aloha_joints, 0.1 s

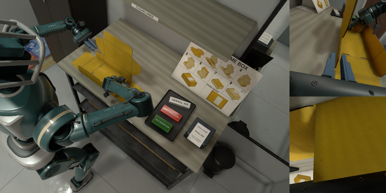R joints 99 31 -127 114 -146 60 -73, 514 -125 30, 67 2 -75, -4 100 -1, 3. L joints 56 43 -60 61 -43 73 -91, 555 189 72, 5 -93 -36, -100 -6 1, 14. Torso joints 395. Base. Camera -31 -596 1095, 45 27 -85, 64 -76 9
[0.974, 0.757, -1.053, 1.060, -0.750, 1.268, -1.594, 0.12, 1.728, 0.541, -2.224, 1.989, -2.546, 1.047, -1.276, 0.02, 0.395, 0.000, 0.000, 0.000]

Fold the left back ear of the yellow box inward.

[1.029, 0.754, -1.105, 1.063, -0.846, 1.199, -1.511, 0.12, 1.718, 0.537, -2.227, 1.987, -2.562, 1.057, -1.263, 0.00, 0.394, 0.000, 0.000, 0.000]
